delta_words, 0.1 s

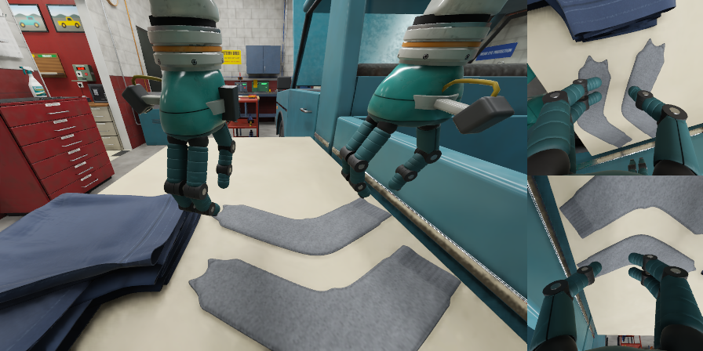R 165 125 239, 0 99 15, -99 2 -10, 38, tips 0 -28 146, 12 26 146, -12 27 146. L -67 131 224, 0 99 14, 25 -14 96, 37, tips 0 28 145, 12 -27 147, -12 -27 146. Base. Head 0 26. Camera 1070, 0 43 90, 100 0 0

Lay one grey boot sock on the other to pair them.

R right 5 down 7 near 7 tipnear 1 cw 8 open 1t500500500i500501500m500500500 L right 6 down 6 near 8 tipnear 1 cw 1 open 1t500500500i500500500m500500500 B500500500
